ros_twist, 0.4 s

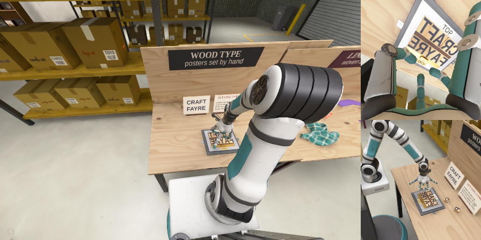R 439 -148 139, 4 -1 -100, -34 -94 0, 39, tips 0 -28 132, 113 -36 129, 16 22 133, -16 22 133, -113 -37 129. Base. Camera 18 178 835, 64 -7 -77, -11 -99 0

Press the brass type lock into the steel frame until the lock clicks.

twist: {linear: {x: 0.036, y: 0.039, z: 0.064}, angular: {x: 0.03, y: 0.07, z: 0.00}}
gripper: {position: 0.039}
thumb: {thumb_x: 0.000, thumb_y: 0.000, thumb_z: 0.000}
index: {index_x: 0.000, index_y: 0.000, index_z: 0.000}
middle: {middle_x: 0.000, middle_y: 0.000, middle_z: 0.000}
ring: {ring_x: 0.000, ring_y: 0.000, ring_z: 0.000}
little: {little_x: 0.000, little_y: 0.000, little_z: 0.000}
cmd_vel: {linear: {x: 0.000, y: 0.000}, angular: {z: 0.000}}
